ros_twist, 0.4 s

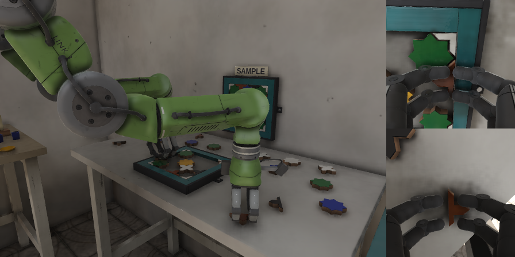R 386 -306 11, 0 0 -100, -81 -59 0, 17, tips 18 -17 131, 18 17 131, -18 17 131, -18 -17 131. L 472 92 28, 0 0 -100, -1 100 0, 3, tips 18 10 130, 18 -9 130, -18 -9 130, -18 10 130. Base. Camera -76 -592 362, 70 67 -25, 69 -72 -1

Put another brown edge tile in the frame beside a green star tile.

right_twist: {linear: {x: 0.001, y: -0.001, z: -0.006}, angular: {x: 0.00, y: 0.00, z: 0.00}}
right_gripper: {position: 0.017}
right_thumb: {thumb_x: 0.000, thumb_y: 0.000, thumb_z: 0.000}
right_index: {index_x: 0.000, index_y: 0.000, index_z: 0.000}
right_middle: {middle_x: 0.000, middle_y: 0.000, middle_z: 0.000}
right_ring: {ring_x: 0.000, ring_y: 0.000, ring_z: 0.000}
left_twist: {linear: {x: -0.003, y: 0.000, z: -0.010}, angular: {x: 0.00, y: -0.02, z: 0.02}}
left_gripper: {position: 0.000}
left_thumb: {thumb_x: 0.000, thumb_y: 0.000, thumb_z: 0.000}
left_index: {index_x: 0.000, index_y: 0.000, index_z: 0.000}
left_middle: {middle_x: 0.000, middle_y: 0.000, middle_z: 0.000}
left_ring: {ring_x: 0.000, ring_y: 0.000, ring_z: 0.000}
cmd_vel: {linear: {x: 0.000, y: 0.000}, angular: {z: 0.000}}
